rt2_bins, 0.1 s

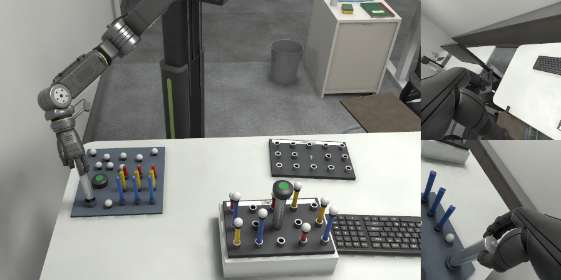R -19 -721 153, 0 0 -100, 82 -57 0, 20, tips 13 23 104, 20 56 105, 6 56 105, -8 34 50, -18 33 45. L 565 -67 613, 0 0 -100, -100 0 0, 81, tips 13 10 103, 18 -89 104, 3 -90 105, -11 -90 102, -24 -88 86. Base. Camera 677 -1301 957, -35 68 -64, 89 46 1

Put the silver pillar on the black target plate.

0 128 128 128 128 128 128 237 128 128 128 128 128 128 128 128 128 128 128 128 128 128 128 128 128 128 128 128 128 0 128 128 128 128 128 128 128 128 128 128 128 128 128 128 128 128 128 128
